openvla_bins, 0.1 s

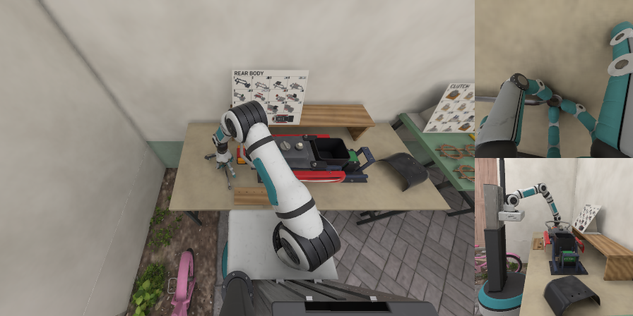R -85 43 1048, 2 58 81, 61 -65 45, 21, tips 0 -18 133, 111 -36 130, 12 15 133, -10 14 132, -112 -36 129. Base. Head 0 57. Camera 906, 0 -54 -84

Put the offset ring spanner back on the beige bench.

128 128 128 128 128 128 34 128 126 130 128 128 128 129 130 129 127 130 129 128 128 128 128 128 128 128 128
